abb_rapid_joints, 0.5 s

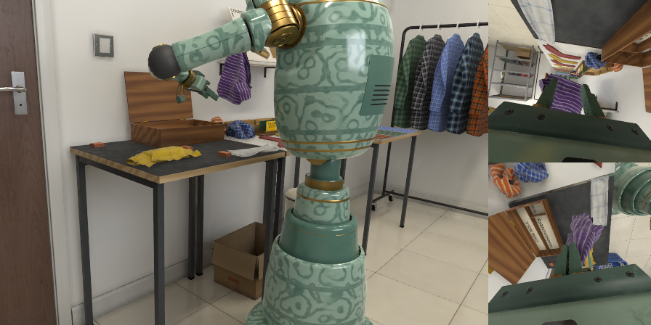R joints 114 33 -86 101 138 -107 13, 473 -98 1185, 13 17 -98, -99 1 -13, 2. L joints 63 48 -67 100 135 -59 -51, 470 82 1017, 0 -88 -48, 100 -4 8, 45. Torso joints 358. Base. Camera -597 1108 1094, 64 -74 -22, -75 -66 4
T_ROB_R: MoveAbsJ [114.2,33.3,-86.0,100.6,138.4,-107.4,13.2], vmax, fine, tool0;
T_ROB_R: g_MoveTo 1.8;
T_ROB_L: MoveAbsJ [62.9,48.5,-67.0,100.4,134.8,-58.9,-51.1], vmax, fine, tool0;
T_ROB_L: g_MoveTo 44.6;
Set_torso [357.8];
Set_base [0.0,0.0,0.0];

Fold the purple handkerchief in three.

T_ROB_R: g_MoveTo 2.9;
T_ROB_L: MoveAbsJ [57.8,46.9,-65.6,97.8,138.0,-56.5,-54.2], vmax, fine, tool0;
Set_base [0.0,-0.1,0.0];
